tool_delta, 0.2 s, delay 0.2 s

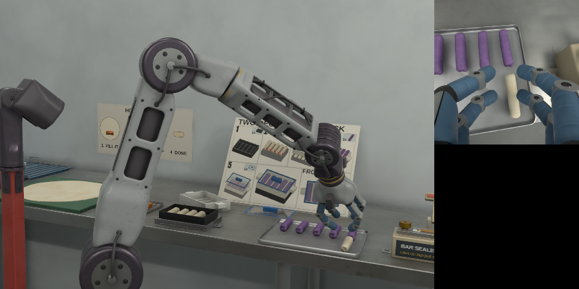R 321 361 1254, 35 80 50, 87 -8 -48, 26, tips 18 -21 146, 18 21 147, -18 21 147, -18 -21 147. Base. Camera 432, 0 14 99, 100 -3 0

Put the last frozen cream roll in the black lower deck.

R494510509499499500500t500501500i500500500m500500500r500500500 B500500500
